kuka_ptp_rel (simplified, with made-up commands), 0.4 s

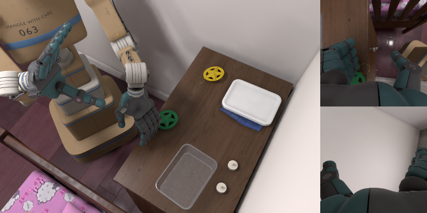R joints 35 -8 120 54 -58 -41, 563 71 462, 51 81 27, -37 -8 93, 156, tips 0 -124 161, 43 121 166, 14 121 166, -14 121 166, -43 121 166. L joints 30 9 101 26 -106 49, 592 153 39, 31 -29 -91, -84 -53 -11, 106, tips 0 68 181, 43 -64 184, 14 -64 184, -14 -64 184, -43 -64 184. Torso joints 504. Camera 1100 59 1126, -44 19 -88, 48 88 -5

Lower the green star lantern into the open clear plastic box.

L: PTP_REL {A1 -1.38, A2 -0.42, A3 2.44, A4 -0.31, A5 -1.08, A6 0.23}
L: GRIP(107.0)
